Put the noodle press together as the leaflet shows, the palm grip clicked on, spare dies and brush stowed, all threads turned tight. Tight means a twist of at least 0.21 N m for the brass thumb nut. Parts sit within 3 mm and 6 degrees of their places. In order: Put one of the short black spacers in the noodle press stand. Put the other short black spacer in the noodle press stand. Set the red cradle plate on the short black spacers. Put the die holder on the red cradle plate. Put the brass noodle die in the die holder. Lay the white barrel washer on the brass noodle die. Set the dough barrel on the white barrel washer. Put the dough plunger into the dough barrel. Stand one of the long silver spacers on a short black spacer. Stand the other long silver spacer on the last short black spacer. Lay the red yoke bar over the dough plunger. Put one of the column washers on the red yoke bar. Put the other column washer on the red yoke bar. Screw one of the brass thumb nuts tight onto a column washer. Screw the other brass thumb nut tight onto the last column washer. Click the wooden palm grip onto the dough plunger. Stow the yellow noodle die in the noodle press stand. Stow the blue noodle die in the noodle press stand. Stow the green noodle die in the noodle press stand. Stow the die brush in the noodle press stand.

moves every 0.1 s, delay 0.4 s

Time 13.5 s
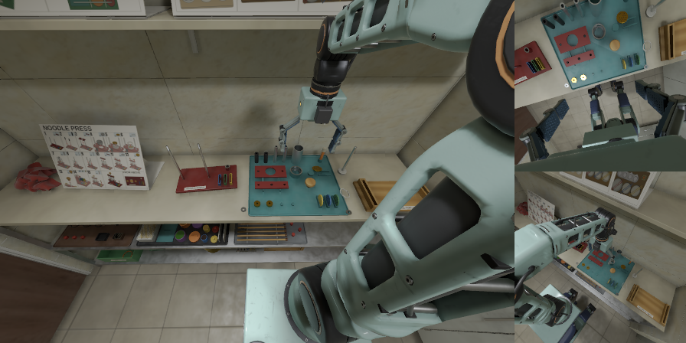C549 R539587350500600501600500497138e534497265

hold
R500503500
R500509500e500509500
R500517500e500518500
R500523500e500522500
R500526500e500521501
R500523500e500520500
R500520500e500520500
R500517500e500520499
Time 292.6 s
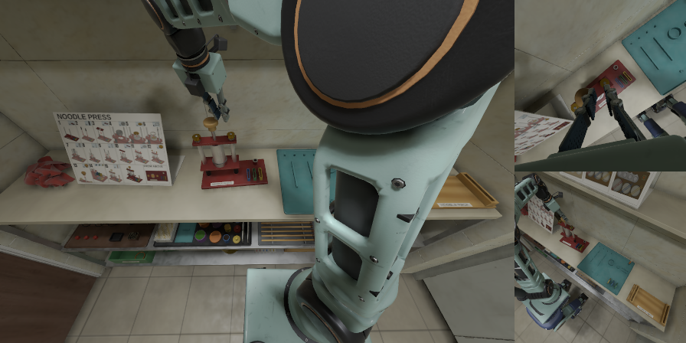C549 R478571373508594534594504466020e521499275

R550518499493496501500
R551518497493496501500
R551518495493496501500
R550518494493497500500
R550519493493497500500
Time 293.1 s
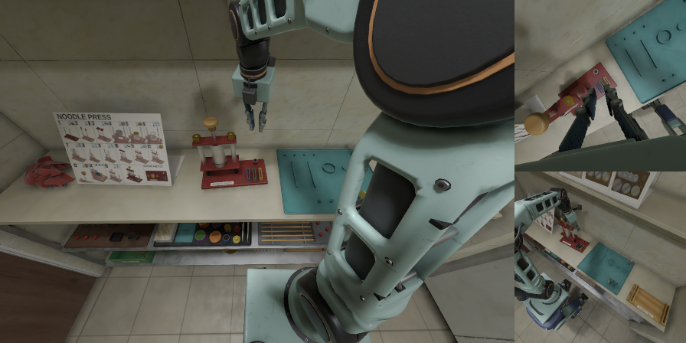C549 R503580373503597524596504472020e526498274

R550518493493496500500
R550517492493496500500
R550518490493496501500
R550518489493496501500
R550518488494496500500
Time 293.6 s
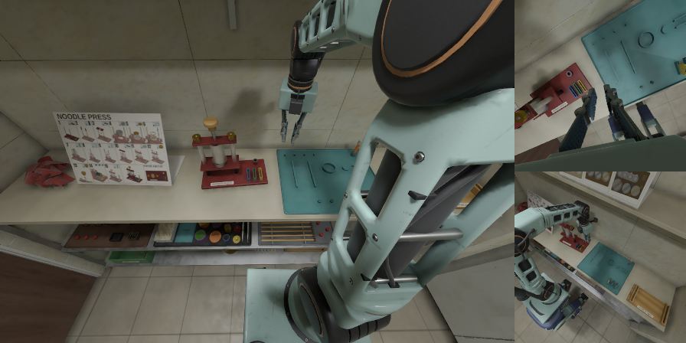C549 R534591370499600510598503480020e531499280

R549517487494496499500
R548517485493496499500
R549518485493497499500
R548518484493497499500
R549517483493496499500e513512523
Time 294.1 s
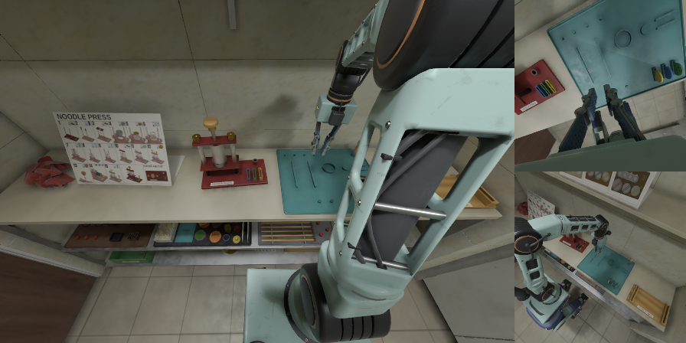C549 R559600365497600498599502487020e535502287

R548517483493496500500
R546518483493496500500
R544523482494496499500
R537528483495497499500
R521527487
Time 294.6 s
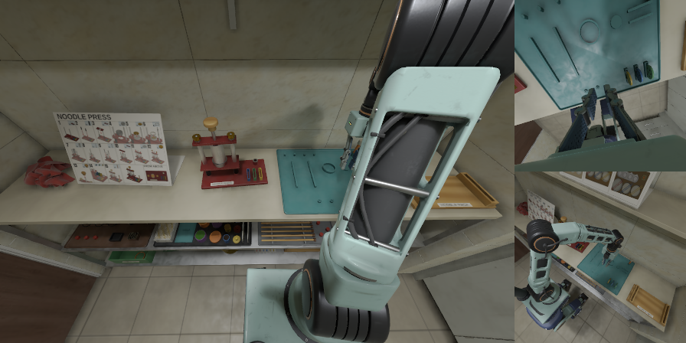C549 R589611355498599483600501494020e545509301

R506523492
R500513496
hold
hold
hold
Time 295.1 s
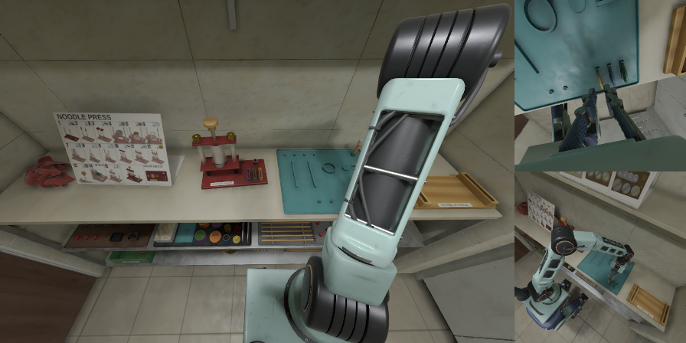C549 R606625346499597474600501499020e553516309

R499508499500499499500
R498516497
R498519496
R500518496
R500515496
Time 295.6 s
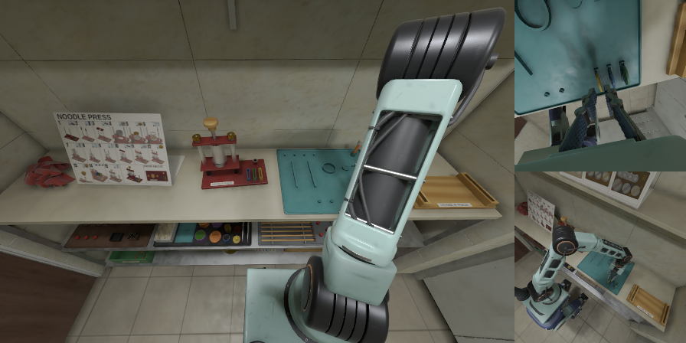C549 R607627345500597475600500499020e553516310

R500511497
R500506498
hold
hold
R500499500500500500480
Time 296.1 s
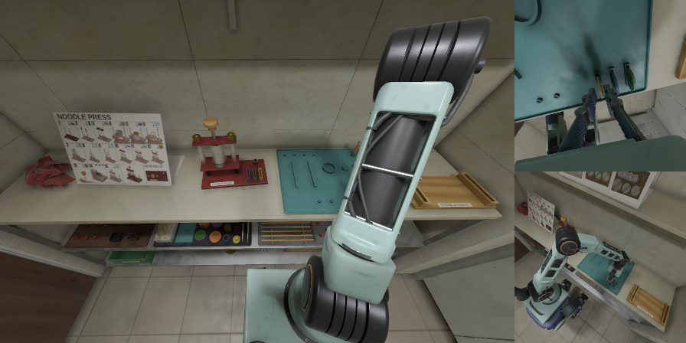C549 R606637343500597475600500500020e554518312

hold
R501500501
hold
hold
hold
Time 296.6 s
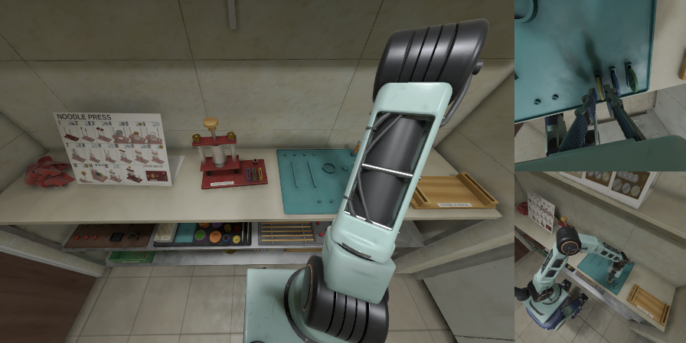C549 R606637343500597475600500500017e554518312

hold
hold
R499491499
R497481500
R489480503
R477484507
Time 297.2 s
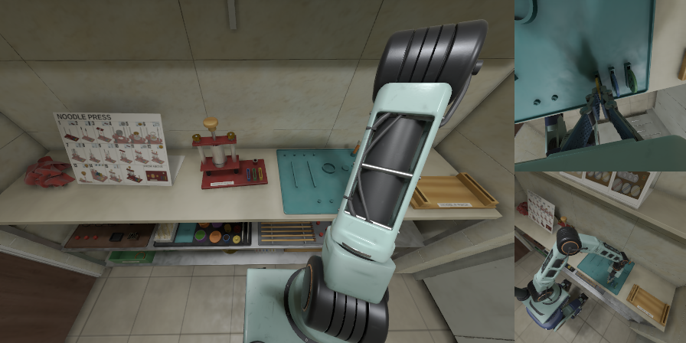C549 R606637343500597475600500500004e554518312

R464490511499499500500
R455495514500498500500
R451498515
R451497515500499501500
R450497515
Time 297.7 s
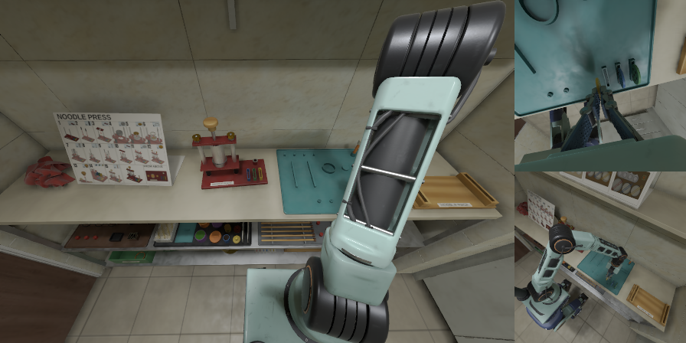C549 R596629346501597475600499501004e548513308

R451497515500499501500e479499500
R451498515
R450498515500499500500
R451497514500498500500
R451497514
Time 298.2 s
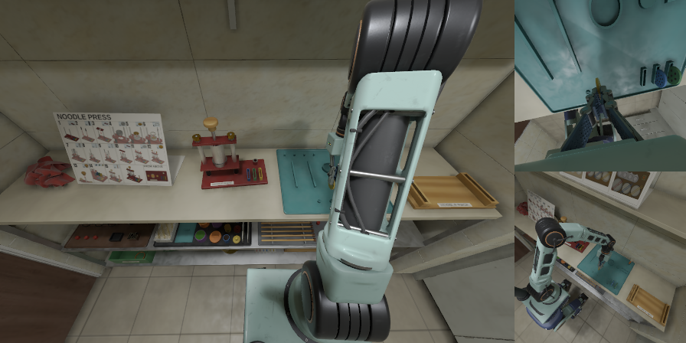C549 R572627354501597475600499503004e539511306

R450498515500499501500
R451498515500499501500
R451497515
R451497515500499500500
R451497515500498500500
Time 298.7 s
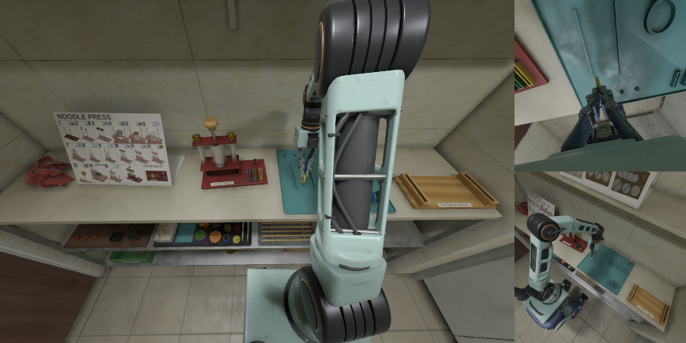C549 R541626363502597475600499506004e527512308

R451498514
R458500513
R465503511500499501500
R479509506
R493514502
